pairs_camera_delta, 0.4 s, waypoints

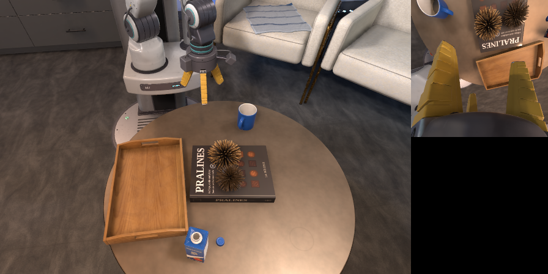R -8 -149 818, 2 67 74, 8 74 -67, 101. Camera 1258, -1 -66 -75

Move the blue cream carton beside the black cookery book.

position x=+4 y=+19 z=-7 rotation rx=-1.8 ry=-1.5 rz=-3.4
